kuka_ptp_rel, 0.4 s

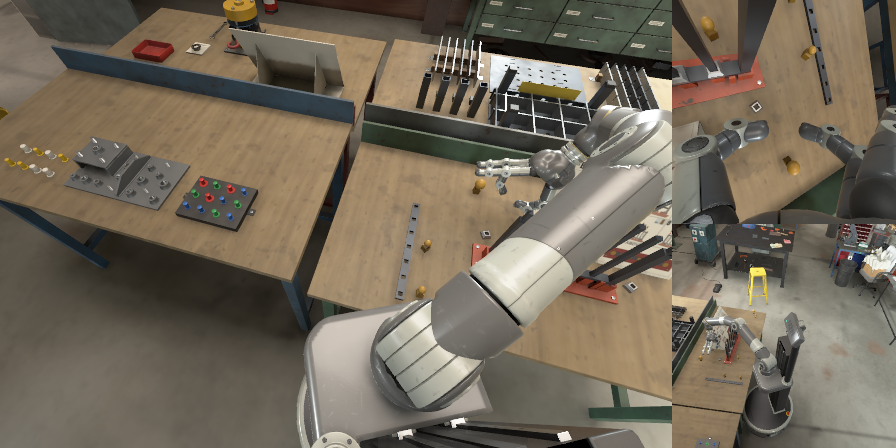R joints 66 61 19 62 -32 103 -133, 445 -448 171, -3 52 -86, 67 65 37, 36, tips 0 -31 157, 30 125 157, 0 29 160, -30 125 157. Torso joints 795. Base. Head -10 58. Camera 8 144 890, 52 -9 -85, -17 -98 0

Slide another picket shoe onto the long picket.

PTP_REL {A1 -2.97, A2 -0.99, A3 -0.41, A4 13.28, A5 -3.78, A6 -25.01, A7 -0.42}
